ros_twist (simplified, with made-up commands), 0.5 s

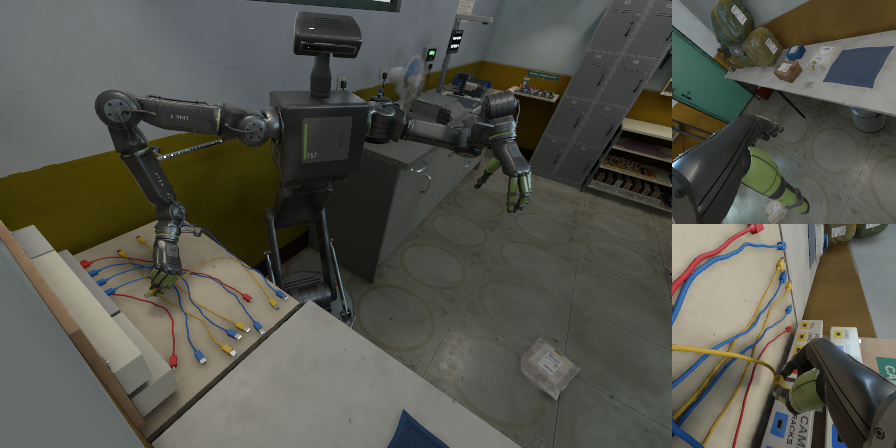R 241 -550 63, 27 -63 -73, 92 40 -1, 2, tips 15 35 124, 16 59 125, 7 45 63, -10 43 56, -22 42 50. L 499 313 391, 0 0 -100, -100 0 0, 96, tips 15 12 123, 21 -106 124, 4 -106 125, -13 -107 122, -28 -104 102. Base. Camera 948 -364 763, -72 36 -59, 39 92 9

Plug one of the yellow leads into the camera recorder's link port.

right_twist: {linear: {x: 0.041, y: -0.040, z: -0.023}, angular: {x: 0.00, y: 0.00, z: 0.18}}
right_gripper: {position: 0.000}
right_thumb: {thumb_x: -0.004, thumb_y: -0.028, thumb_z: 0.018}
right_index: {index_x: -0.007, index_y: 0.027, index_z: 0.018}
right_middle: {middle_x: 0.000, middle_y: 0.000, middle_z: -0.002}
right_ring: {ring_x: 0.001, ring_y: 0.002, ring_z: -0.001}
right_little: {little_x: -0.001, little_y: 0.003, little_z: -0.001}
left_twist: {linear: {x: 0.001, y: -0.001, z: 0.000}, angular: {x: 0.00, y: 0.00, z: 0.00}}
left_gripper: {position: 0.096}
left_thumb: {thumb_x: 0.000, thumb_y: 0.000, thumb_z: 0.000}
left_index: {index_x: 0.000, index_y: 0.000, index_z: 0.000}
left_middle: {middle_x: 0.000, middle_y: 0.000, middle_z: 0.000}
left_ring: {ring_x: 0.000, ring_y: 0.000, ring_z: 0.000}
left_little: {little_x: 0.000, little_y: 0.000, little_z: 0.000}
cmd_vel: {linear: {x: 0.000, y: 0.000}, angular: {z: 0.000}}
